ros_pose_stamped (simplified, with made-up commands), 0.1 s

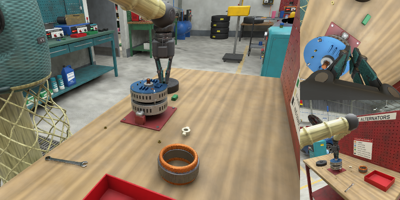R 777 -166 150, 1 -1 -100, 100 -6 1, 9. Camera 802 -954 424, -10 90 -42, 100 9 -4
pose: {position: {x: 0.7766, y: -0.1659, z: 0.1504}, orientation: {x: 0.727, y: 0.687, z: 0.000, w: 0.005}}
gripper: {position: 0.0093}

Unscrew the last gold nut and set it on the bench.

pose: {position: {x: 0.7739, y: -0.1646, z: 0.1500}, orientation: {x: 0.639, y: 0.769, z: 0.001, w: 0.001}}
gripper: {position: 0.0064}
